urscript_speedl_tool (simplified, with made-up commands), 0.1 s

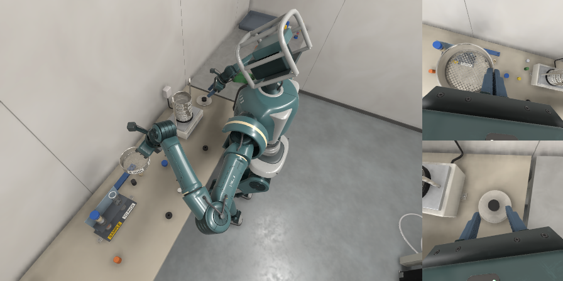R 31 997 1121, -57 82 3, 8 2 100, 56. L -231 712 471, -52 82 22, 41 1 91, 3. Base. Camera 1085, 3 81 59, 100 -4 0

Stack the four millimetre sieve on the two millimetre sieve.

right: speedl(in_tool([0.000, 0.000, 0.000, 0.00, 0.00, 0.00]), a=5)
right: rq_move(125)
left: speedl(in_tool([0.024, 0.236, -0.003, -0.08, 0.01, 0.11]), a=5)
left: rq_move(255)
set_base([0.000, 0.000, 0.00])
